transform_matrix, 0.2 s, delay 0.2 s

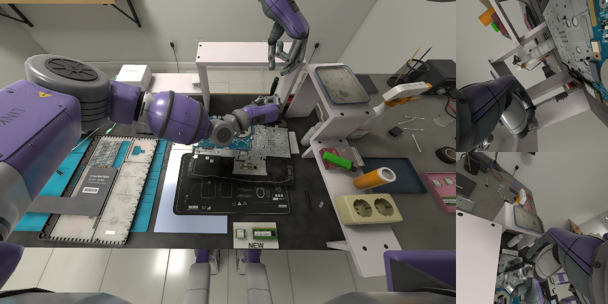R 541 -133 251, -17 8 -98, -52 -85 2, 18, tips 15 31 124, 24 64 125, 6 64 125, -10 40 66. L 550 -142 140, 94 -35 -5, 34 93 -13, 0, tips 17 -37 105, 19 -53 108, 7 -44 63, -10 -42 56. Base. Head 0 63. Camera 164 0 502, 46 0 -89, 0 -100 0
right matrix: 0.837 -0.522 -0.166 0.541 -0.515 -0.853 0.082 -0.133 -0.184 0.017 -0.983 0.251; gripper: 0.018; thumb: 0.015 0.031 0.124; index: 0.024 0.064 0.125; middle: 0.006 0.064 0.125; ring: -0.010 0.040 0.066
left matrix: -0.090 0.337 0.937 0.550 -0.100 0.933 -0.345 -0.142 -0.991 -0.125 -0.050 0.140; gripper: 0.000; thumb: 0.017 -0.037 0.105; index: 0.019 -0.053 0.108; middle: 0.007 -0.044 0.063; ring: -0.010 -0.042 0.056
base: 0.000 0.000 0.000
head: -0.001 1.099

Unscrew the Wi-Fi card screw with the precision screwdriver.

right matrix: 0.763 -0.636 -0.114 0.544 -0.628 -0.771 0.101 -0.132 -0.152 -0.005 -0.988 0.223; gripper: 0.020; thumb: 0.015 0.029 0.125
left matrix: -0.093 0.337 0.937 0.550 -0.097 0.934 -0.345 -0.142 -0.991 -0.123 -0.054 0.139; thumb: 0.022 -0.062 0.087; index: 0.026 -0.027 0.084; ring: -0.010 -0.042 0.057
head: -0.002 1.097
